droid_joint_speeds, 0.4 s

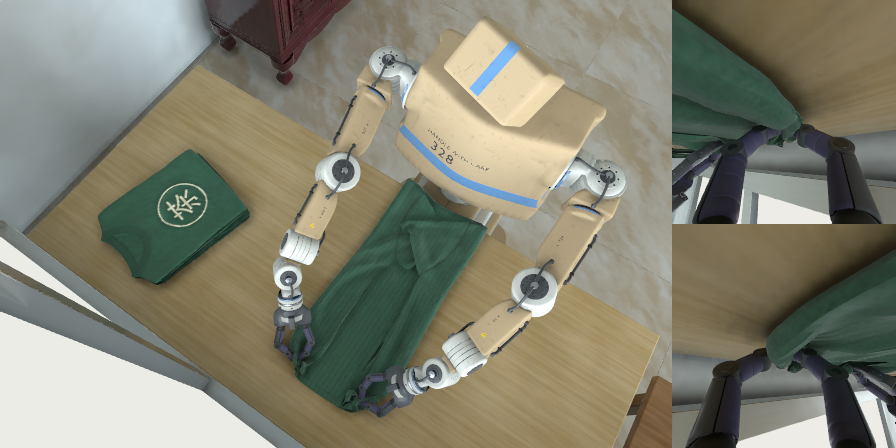R joints 85 -3 -118 13 -22 29 6, 704 -99 795, 55 47 -69, -64 77 1, 2, tips 0 -11 144, 0 8 144. L joints 86 5 -105 30 -28 16 -1, 693 98 794, 55 -47 -69, 64 77 -1, 1, tips 0 11 144, 0 -7 144. Torso joints 384. Base. Camera 818 90 2117, -33 -22 -92, -57 82 1

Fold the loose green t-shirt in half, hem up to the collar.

[0.05, 0.14, 1.08, 0.17, -0.69, -0.55, -1.08, 1.00, 0.000, 0.000, 0.000, 0.000, 0.000, 0.000, 0.13, 0.14, 0.03, 0.34, -0.09, -0.16, -0.04, 1.00, 0.000, 0.000, 0.000, 0.000, 0.000, 0.000, 0.002, 0.000, 0.000, 0.000]
